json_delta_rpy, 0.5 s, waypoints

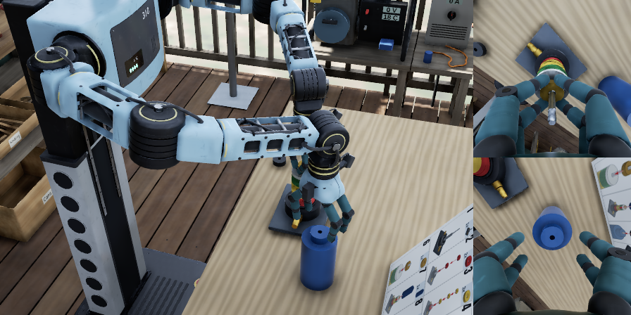R 584 -173 182, 0 0 -100, 90 -44 0, 73, tips 18 -45 131, 19 45 131, -19 45 131, -19 -45 131. L 503 22 159, 0 0 -100, 70 -71 0, 5, tips 19 10 130, 19 -11 130, -19 -11 130, -19 11 130. Base. Camera 739 -1009 1017, -29 73 -62, 94 34 -4

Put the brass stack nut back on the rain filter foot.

{"right": {"position": {"x": -0.2, "y": -0.2, "z": 0.0}, "thumb": {"thumb_x": 0.0, "thumb_y": -0.5, "thumb_z": 0.0}, "index": {"index_x": 0.0, "index_y": -0.1, "index_z": 0.0}, "middle": {"middle_x": 0.0, "middle_y": 0.0, "middle_z": -0.1}, "ring": {"ring_x": 0.0, "ring_y": -0.7, "ring_z": 0.0}}, "left": {"position": {"x": -1.9, "y": -1.3, "z": -1.9}, "rotation": {"roll": 0.0, "pitch": 0.1, "yaw": 2.8}, "grip": 0.09, "thumb": {"thumb_x": 0.1, "thumb_y": 3.3, "thumb_z": 0.0}, "index": {"index_x": 0.0, "index_y": -3.5, "index_z": 0.1}, "middle": {"middle_x": 0.0, "middle_y": -3.4, "middle_z": 0.2}, "ring": {"ring_x": 0.0, "ring_y": 3.3, "ring_z": 0.0}}, "base": {"forward": -0.2, "left": 0.0, "turn_left": 0.0}}
